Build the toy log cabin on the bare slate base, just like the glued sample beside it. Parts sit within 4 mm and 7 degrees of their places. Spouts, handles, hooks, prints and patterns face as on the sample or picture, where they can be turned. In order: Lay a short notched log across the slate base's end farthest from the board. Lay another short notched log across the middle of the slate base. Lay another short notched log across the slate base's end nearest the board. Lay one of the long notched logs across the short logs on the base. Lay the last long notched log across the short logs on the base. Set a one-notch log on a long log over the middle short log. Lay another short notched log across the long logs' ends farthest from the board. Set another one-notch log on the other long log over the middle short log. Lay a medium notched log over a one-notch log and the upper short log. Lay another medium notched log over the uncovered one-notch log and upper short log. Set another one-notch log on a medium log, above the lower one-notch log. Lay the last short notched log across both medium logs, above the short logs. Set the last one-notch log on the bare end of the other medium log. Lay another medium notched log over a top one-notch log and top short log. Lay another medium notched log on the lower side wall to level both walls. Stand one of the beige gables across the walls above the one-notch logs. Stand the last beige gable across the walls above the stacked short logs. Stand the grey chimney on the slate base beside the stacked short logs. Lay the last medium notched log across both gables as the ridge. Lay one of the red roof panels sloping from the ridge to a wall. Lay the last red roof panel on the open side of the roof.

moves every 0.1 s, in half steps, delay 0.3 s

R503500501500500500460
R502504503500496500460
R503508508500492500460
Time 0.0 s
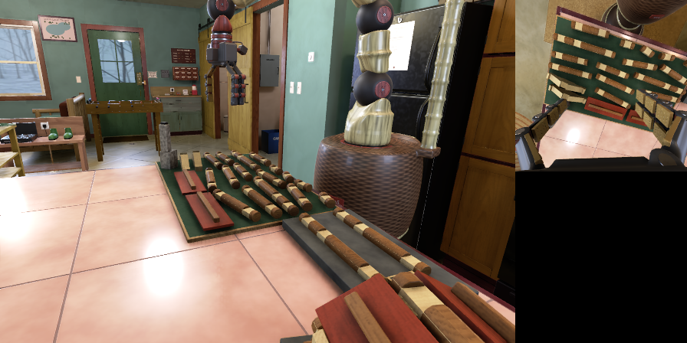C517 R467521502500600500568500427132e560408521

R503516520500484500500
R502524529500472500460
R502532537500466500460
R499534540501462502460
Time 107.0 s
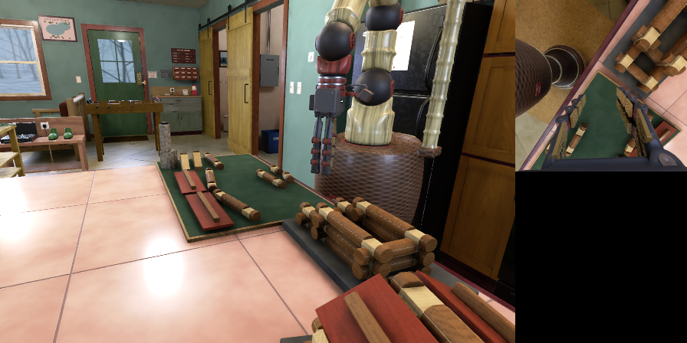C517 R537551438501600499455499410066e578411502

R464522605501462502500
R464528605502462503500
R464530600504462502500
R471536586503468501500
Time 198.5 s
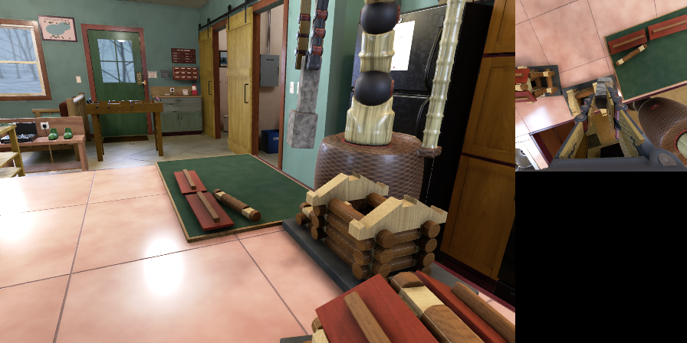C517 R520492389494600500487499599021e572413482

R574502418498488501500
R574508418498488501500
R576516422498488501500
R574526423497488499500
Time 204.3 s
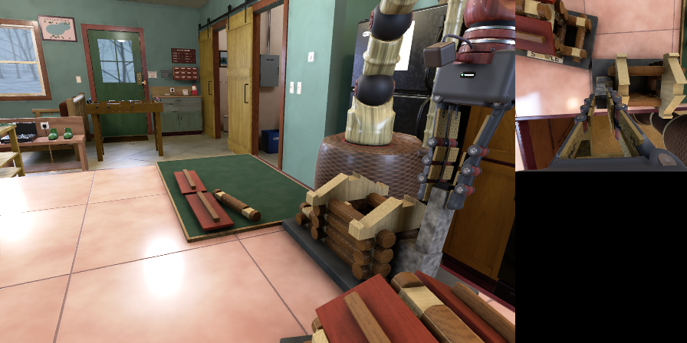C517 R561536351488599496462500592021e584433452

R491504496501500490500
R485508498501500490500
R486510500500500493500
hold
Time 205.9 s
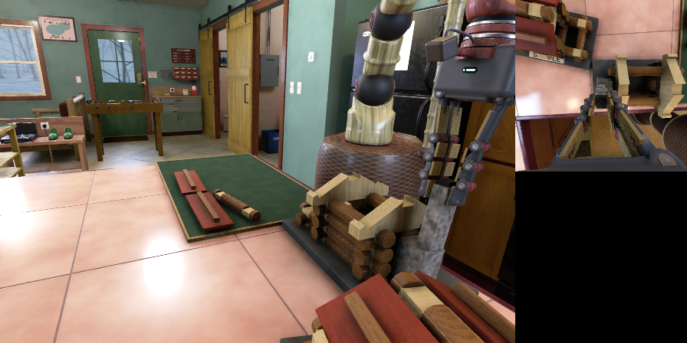C517 R561535351488599495462500592021e584432453

R498504504500502500500
R493510504497504499500
R493512504
R498506504
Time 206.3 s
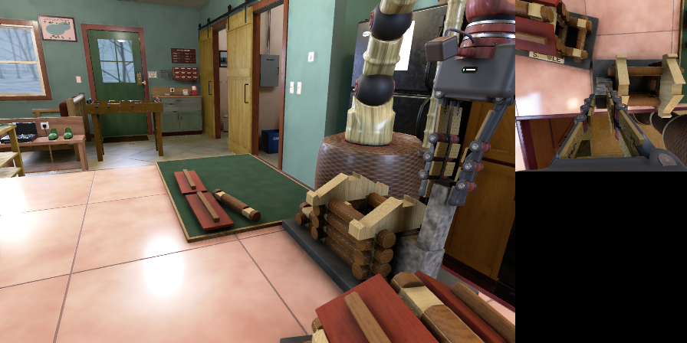C517 R561535351488599495462500592021e584432453

R504502502
R507502500
R501504497501500494500
R491506496503500489500
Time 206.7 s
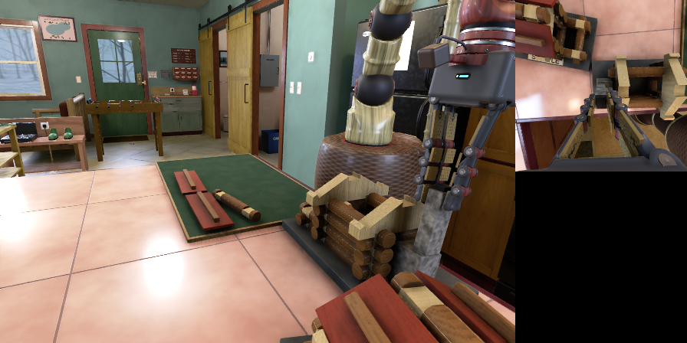C517 R560537351488599494463501593021e584433453

R485510498503498489500
R486516500499498491500
R492518503498500497500
hold
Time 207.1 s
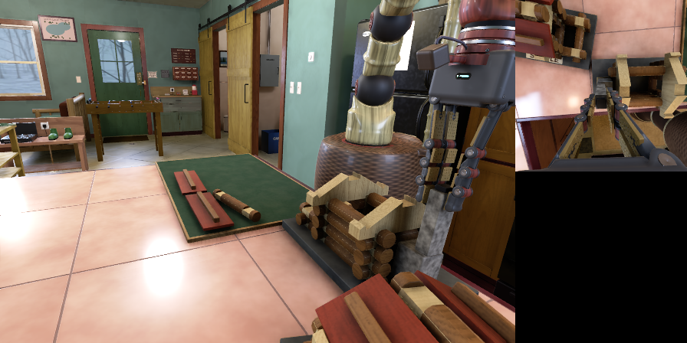C517 R559537350492600497464500593021e582435451

hold
hold
R503506505496500505500
R510494508495500510500
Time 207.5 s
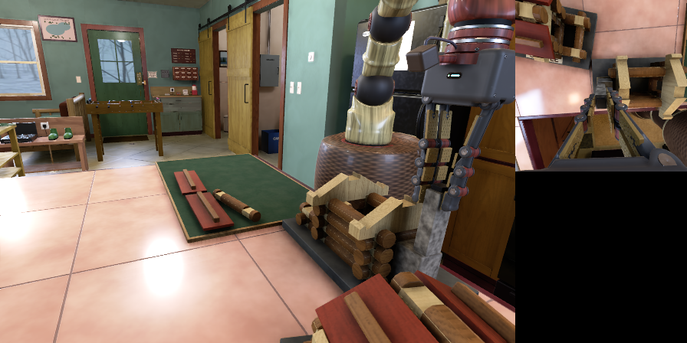C517 R558536350495600497463501593021e580436449

R513490509495500510500
R508490509
R503494508497500502500
hold
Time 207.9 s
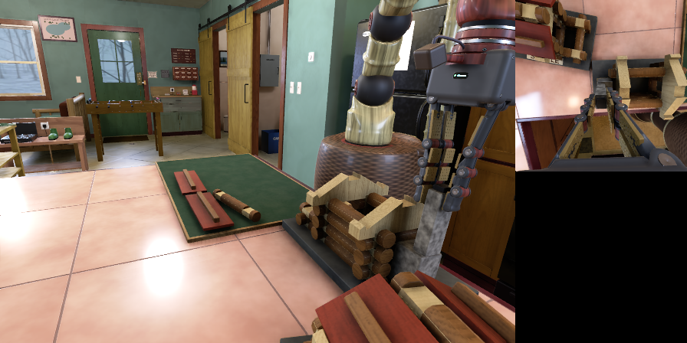C517 R559536350490599496463500593021e582435451

hold
hold
hold
hold
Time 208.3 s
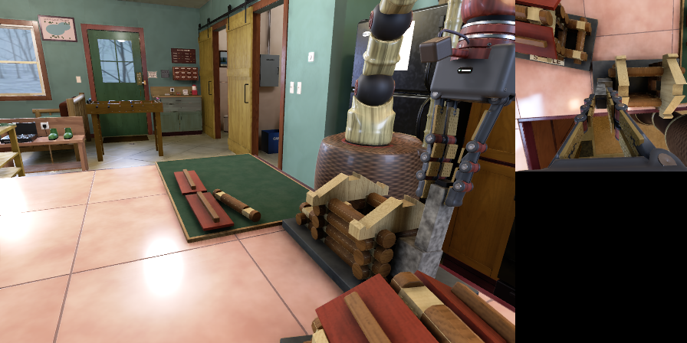C517 R560535350488599494464501593021e584432453

R499500506501500497500
R497502507501500494500
R496504505501500494500
R499506503
R504504502
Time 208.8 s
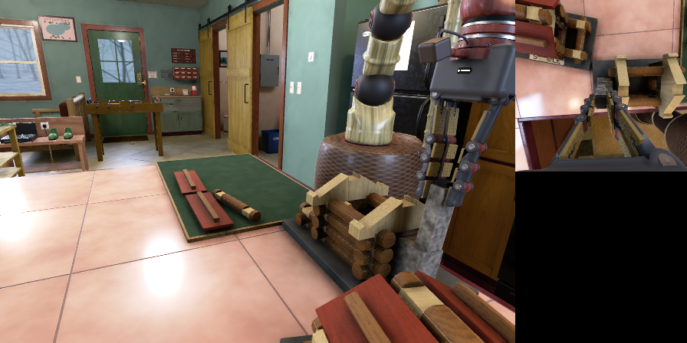C517 R560535351490599495464501593021e583433453

R506502501
R500502500501500494500
R492506498501500490500
R486510500503500489500
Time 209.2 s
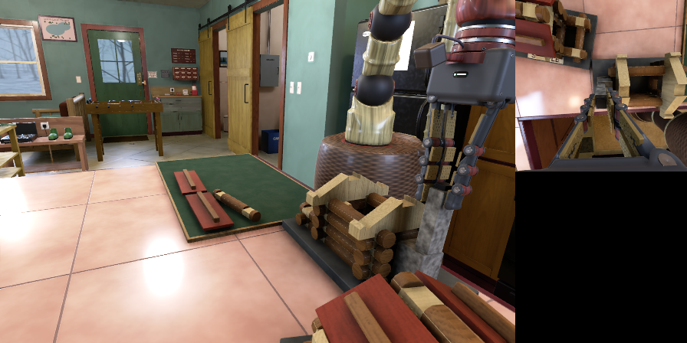C517 R560536350492600495464501593021e583433452

R487510499500500493500
R494504501
R499500503499500498500
hold
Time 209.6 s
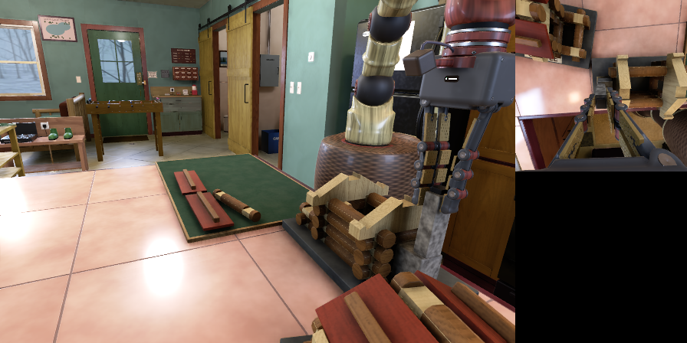C517 R558538350497600498464501593021e580436450

hold
hold
hold
R499500503498500501511
hold
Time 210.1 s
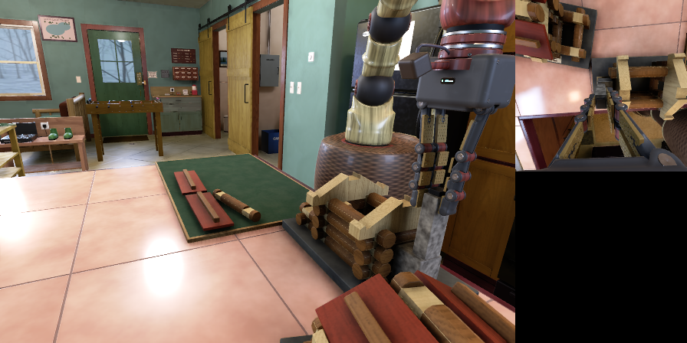C517 R558538349498600498464501593021e579437449

hold
hold
hold
hold
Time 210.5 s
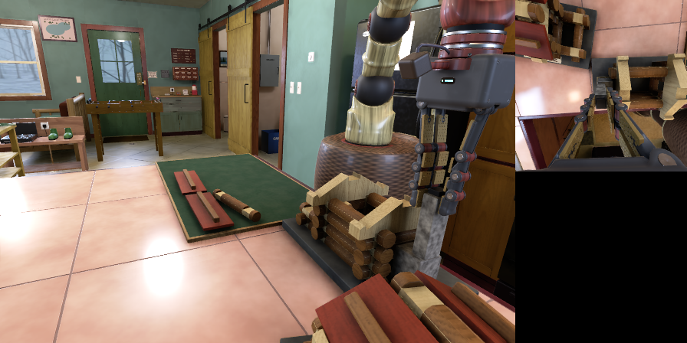C517 R558538349498600498464501593022e579437449

hold
hold
R502486503
R500466504500500500503
R492442514500504500500
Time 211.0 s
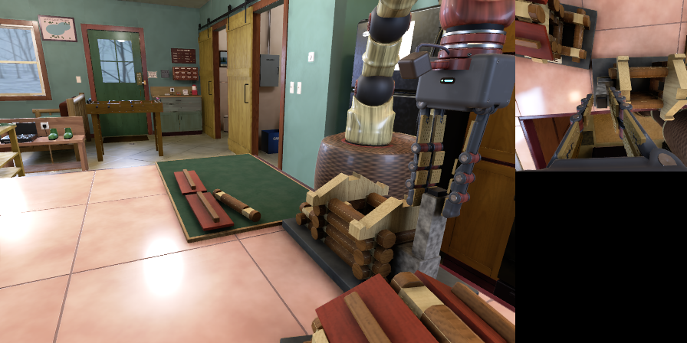C517 R557538349498600498464501593033e579436449

R480434529500512500500
R456456554500522500500
R435488574500532500500
R425514584502536499500
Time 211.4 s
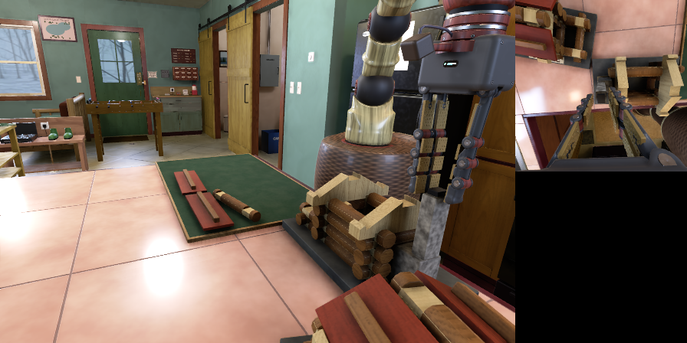C517 R557531350498600498465501594033e579434451

R425520584502538499500
R427524583502538499500
R426526582500536500500
R427528583500536500500
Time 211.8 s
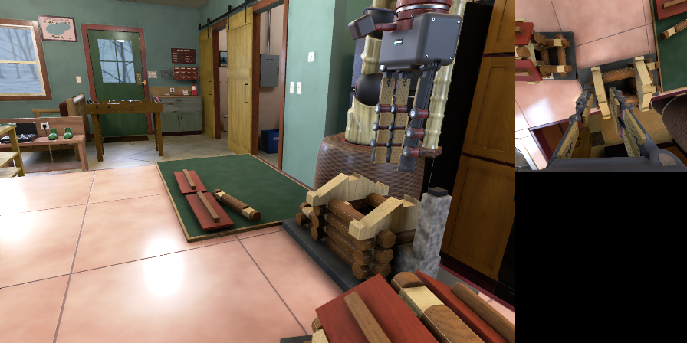C517 R545526363498600498485502599036e575427461

R427532583502536499500
R428534581502536499500
R428536581502536499500
R427536579501536502500
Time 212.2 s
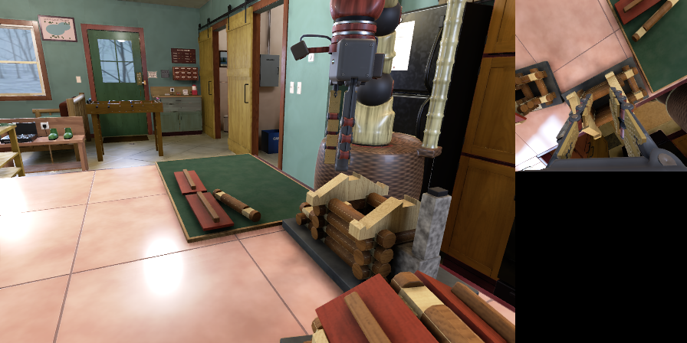C517 R529532380499600498513502599036e570423470

R429538579501534502500
R429538579500534500500
R429542579500536500500
R431546578500536500500
